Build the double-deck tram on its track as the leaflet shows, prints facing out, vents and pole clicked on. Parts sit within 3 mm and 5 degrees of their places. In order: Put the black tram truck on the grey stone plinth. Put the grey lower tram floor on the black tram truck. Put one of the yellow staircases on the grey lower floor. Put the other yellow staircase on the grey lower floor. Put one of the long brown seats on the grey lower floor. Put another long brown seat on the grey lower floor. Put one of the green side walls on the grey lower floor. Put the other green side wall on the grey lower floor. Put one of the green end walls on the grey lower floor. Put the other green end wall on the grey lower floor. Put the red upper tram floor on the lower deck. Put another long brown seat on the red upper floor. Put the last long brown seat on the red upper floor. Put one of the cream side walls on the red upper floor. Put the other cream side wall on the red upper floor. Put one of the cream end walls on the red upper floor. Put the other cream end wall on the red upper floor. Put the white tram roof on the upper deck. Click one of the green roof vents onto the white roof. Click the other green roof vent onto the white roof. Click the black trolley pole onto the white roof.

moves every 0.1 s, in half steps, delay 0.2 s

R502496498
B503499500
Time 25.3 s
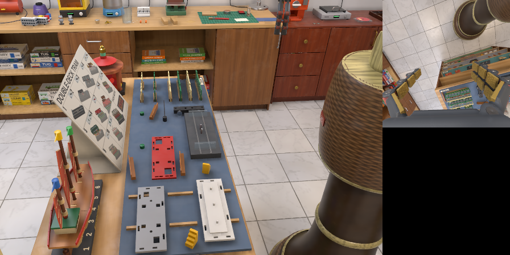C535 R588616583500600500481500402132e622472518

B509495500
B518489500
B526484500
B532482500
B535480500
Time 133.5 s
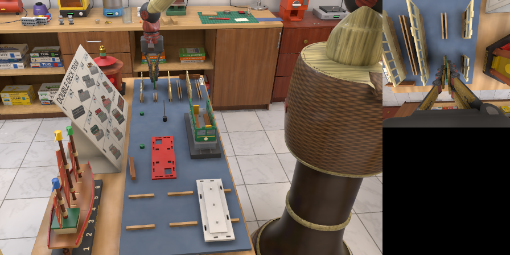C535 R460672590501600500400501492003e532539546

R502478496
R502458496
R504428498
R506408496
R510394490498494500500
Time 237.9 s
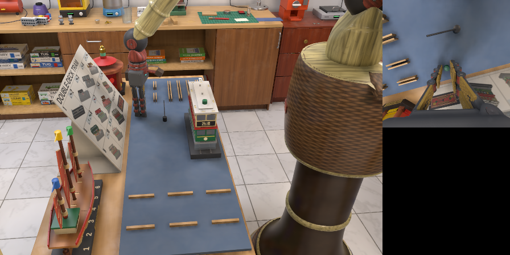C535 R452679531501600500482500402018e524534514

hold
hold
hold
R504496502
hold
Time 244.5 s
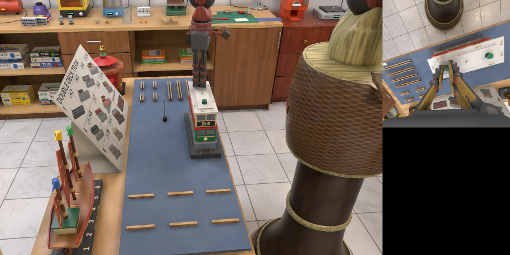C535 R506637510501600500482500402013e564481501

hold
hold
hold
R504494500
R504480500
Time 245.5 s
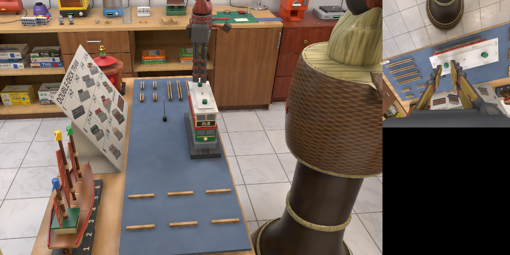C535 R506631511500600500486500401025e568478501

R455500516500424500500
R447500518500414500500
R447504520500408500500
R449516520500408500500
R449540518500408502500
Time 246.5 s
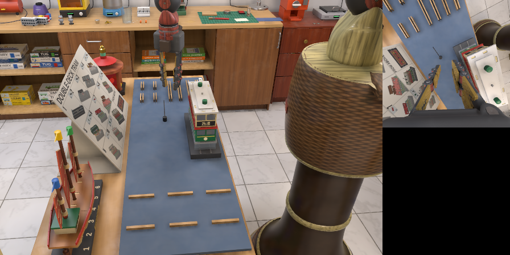C535 R480645519502600500597498476032e548493506

R488586504500472504500
R498578502500488502500
R502556500
R502534500
R502512500
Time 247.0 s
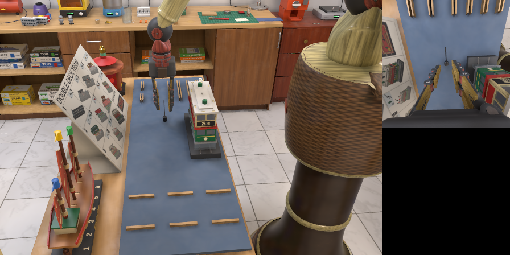C535 R474668520502600500600498508032e535512509

hold
hold
hold
R502504500500502502500
R502512500
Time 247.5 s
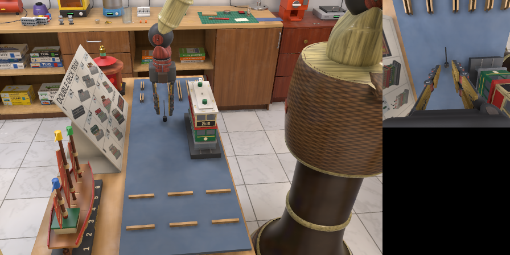C535 R474671520501600500600499508032e533515509

R502524500500502500500
R502532502
R504528502
R504514502500500500468
R502504502
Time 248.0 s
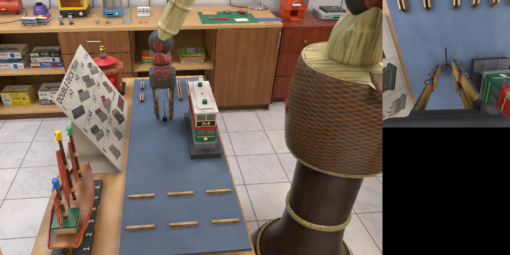C535 R474677520501600500600499507032e532519509

hold
hold
hold
hold
hold
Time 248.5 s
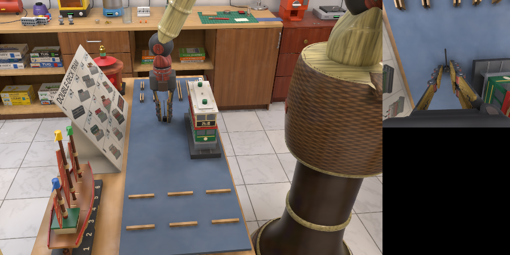C535 R474679520501600500600499506016e531521509

hold
R502482500
R500464502
R502434502
R504414502
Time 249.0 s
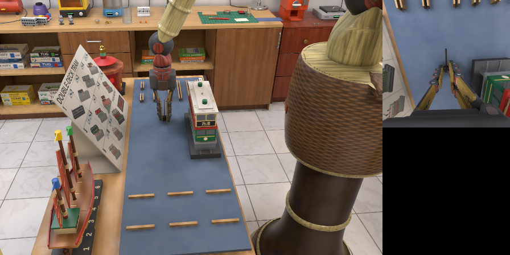C535 R474677520501600500600499506014e531521509

R504402502
R508400500
R518400489
R533400477
R560402460
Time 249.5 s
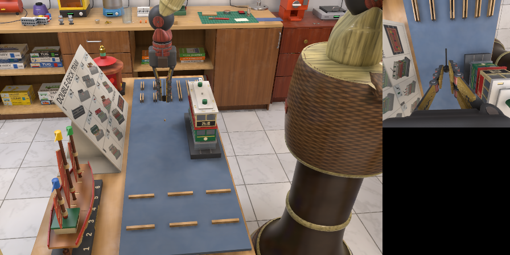C535 R475654520500600500600500507014e539505508

R584404445
R599420434
R601440430500498498500
R592468436
R574488449498498496500
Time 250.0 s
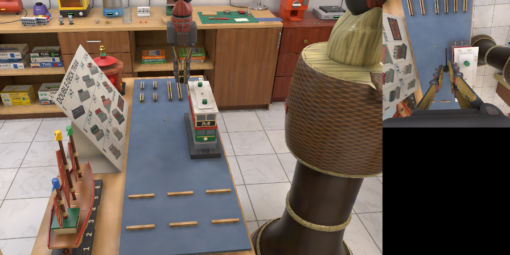C535 R493631506499600501600501507014e559483499

R551500468
R529502483
R514502493
R506502498
R504502500
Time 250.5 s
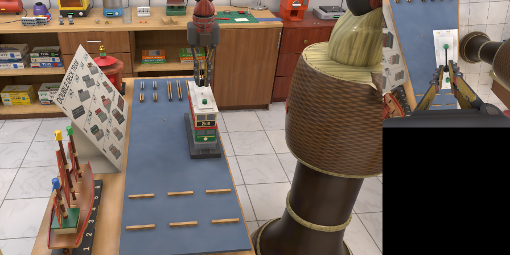C535 R507629496501600501600499508014e570476494

R504502502
hold
R502498502
hold
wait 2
R502504502500498500500
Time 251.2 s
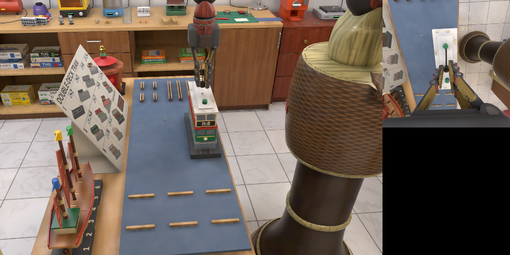C535 R507630496501600500600499508014e569476493

R502512502500496500500
R502518500
R502518500
R504516502
R504512502500500502500
R504510502
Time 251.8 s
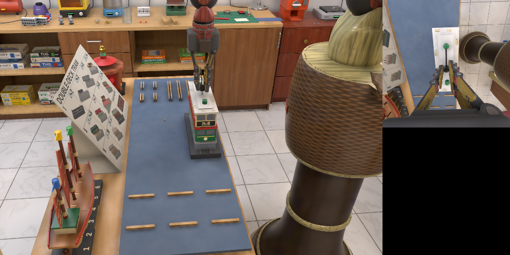C535 R507633496501600500600499510014e567478493

R504508502
R502504502
hold
hold
R502506502
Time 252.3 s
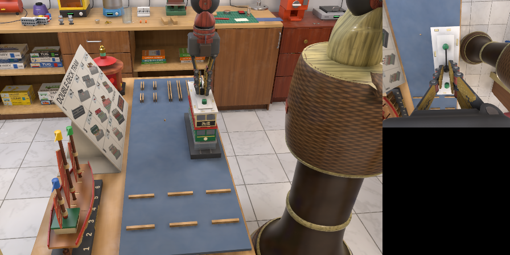C535 R507637496500600501600500510014e565480493

R504512502
R504518502
R504522502
hold
hold
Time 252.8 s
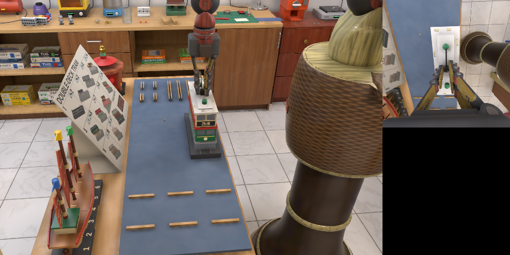C535 R507637496500600500600500510014e564480493

R504514502
R504508502
R504502502
R504498502500500498511
hold
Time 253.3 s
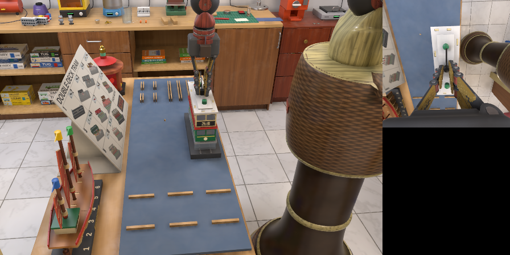C535 R507637495500600500600500510013e564480493

R504498504
hold
hold
hold
R502492500
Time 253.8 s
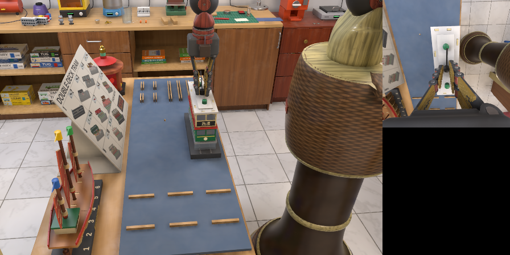C535 R507637496501600500600499510019e564480494

R502478500
R502458502
R504430502
R504406504500500500540
R506398504500500500540
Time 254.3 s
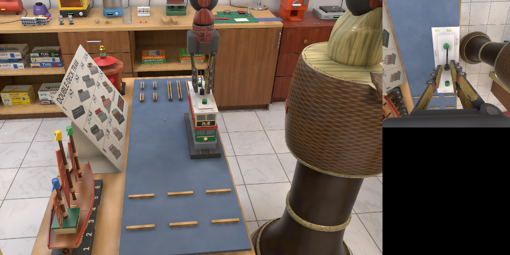C535 R507633496501600501600499510024e567478493

R512406504500500500540
R528434503500500500540
R540464504500500500540
R536488505500500498540
R518494503500500498537
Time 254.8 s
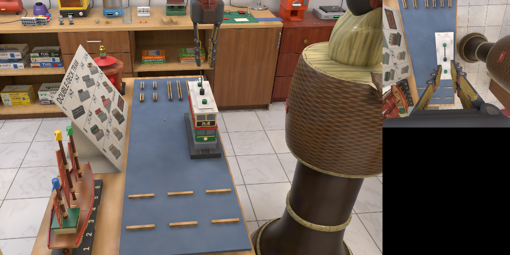C535 R510611496500600501600500510026e584467493

R506498502
hold
hold
R504496502
hold
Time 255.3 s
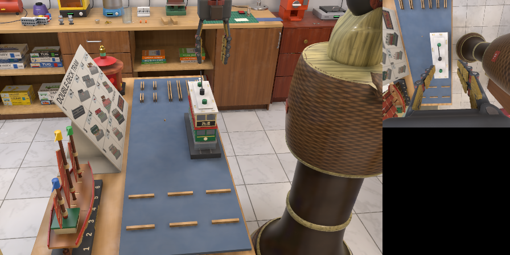C535 R514610496501600501600499510068e587465493

hold
hold
hold
hold
hold
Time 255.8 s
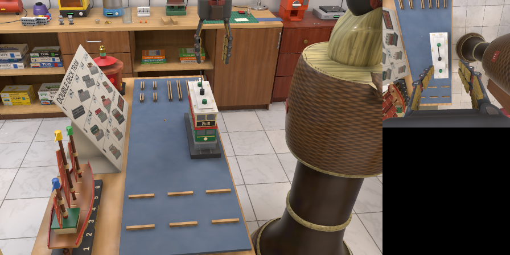C535 R514610496501600501600499510070e587465493

hold
hold
hold
hold
hold
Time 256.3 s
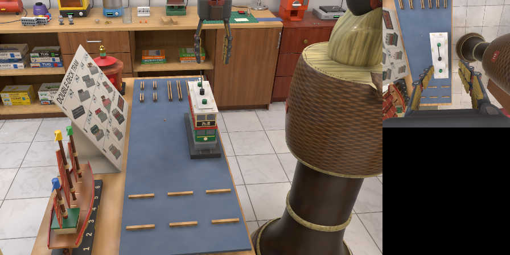C535 R514610496501600501600499510070e587465493

hold
hold
hold
hold
hold
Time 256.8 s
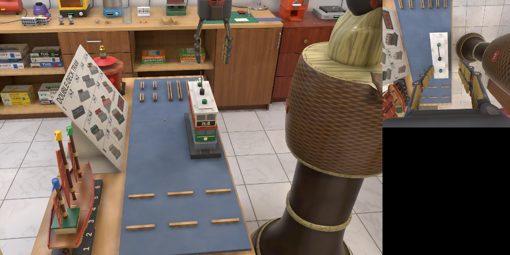C535 R514610496501600501600499510070e587465493

done
